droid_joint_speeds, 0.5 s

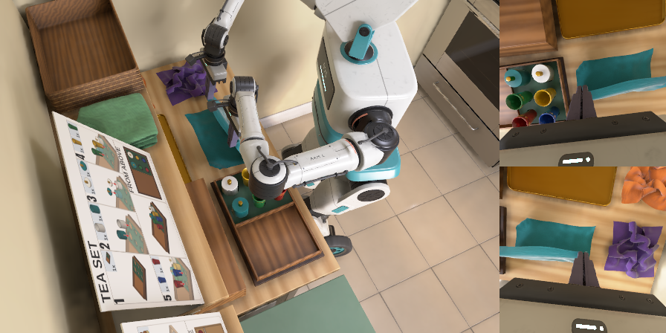R joints 110 35 -116 103 97 -68 44, 491 -148 120, 14 5 -99, 35 -94 1, 2. L joints 95 22 -95 109 -94 88 -73, 420 57 121, 14 5 -99, 35 -94 0, 2. Torso joints 288. Base. Camera 435 778 1230, -5 -49 -87, -100 6 3

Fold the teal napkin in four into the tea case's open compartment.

[-0.15, -0.18, 0.03, -0.36, 0.10, -0.04, -0.19, 0.98, -0.09, 0.05, -0.01, -0.23, 0.03, -0.07, -0.28, 0.98, 0.000, 0.000, 0.000, 0.000]
